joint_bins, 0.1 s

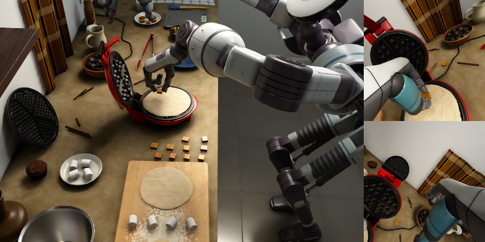R joints 144 35 -73 94 75 -97 55, 799 -96 312, 0 0 -100, 100 0 0, 119, tips 21 -14 152, 30 130 154, 6 130 155. L joints -17 143 64 118 77 -65 81, 712 50 106, 0 1 -100, -100 6 0, 5, tips 21 -39 153, 24 -75 155, 9 -54 87. Torso joints 290. Camera 727 1212 999, -6 -74 -67, -100 9 0

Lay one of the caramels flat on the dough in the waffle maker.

128 128 128 128 128 128 128 255 128 128 128 128 128 128 128 128 128 127 128 128 128 128 128 128 0 128 128 128 128 128 128 128 128 128 128
